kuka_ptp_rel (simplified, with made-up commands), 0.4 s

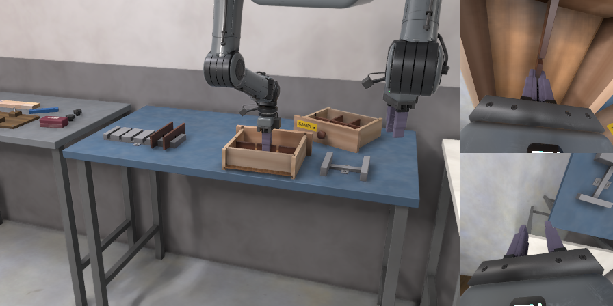R joints -48 8 -7 138 -23 -90 85, 156 -195 236, 1 0 -100, 79 61 1, 36. L joints -21 -4 5 94 6 -73 -89, 280 264 52, 0 0 -100, 97 24 0, 7. Torso joints 767. Base. Camera -1108 -471 654, 78 50 -37, 54 -84 -1

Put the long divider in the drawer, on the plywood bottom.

R: PTP_REL {A1 0.01, A2 0.10, A3 -0.11, A4 -0.05, A5 -0.03, A6 0.04, A7 0.17}
L: PTP_REL {A1 0.03, A2 -0.24, A3 0.49, A4 -0.03, A5 -0.45, A6 -0.02, A7 -0.13}
L: GRIP(26.0)
